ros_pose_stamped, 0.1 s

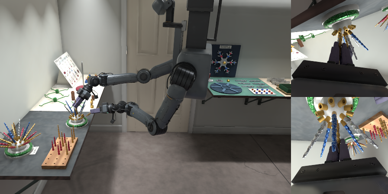R 754 71 905, 41 59 -69, -83 56 0, 9. L 645 34 860, 96 11 -25, 2 88 48, 10. Base. Camera -51 1368 1594, 22 -90 -39, -97 -25 3
right_pose: {position: {x: 0.7538, y: 0.0709, z: 0.9048}, orientation: {x: -0.430, y: 0.814, z: 0.181, w: 0.346}}
right_gripper: {position: 0.0092}
left_pose: {position: {x: 0.6454, y: 0.0339, z: 0.8599}, orientation: {x: 0.156, y: 0.776, z: 0.190, w: 0.581}}
left_gripper: {position: 0.0098}
base: {forward: 0.0000, left: 0.0000, turn_left: 0.000}

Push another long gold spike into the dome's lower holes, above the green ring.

right_pose: {position: {x: 0.7532, y: 0.0713, z: 0.9047}, orientation: {x: -0.430, y: 0.814, z: 0.182, w: 0.345}}
right_gripper: {position: 0.0000}
left_pose: {position: {x: 0.6522, y: 0.0239, z: 0.8626}, orientation: {x: 0.157, y: 0.762, z: 0.217, w: 0.590}}
left_gripper: {position: 0.0000}
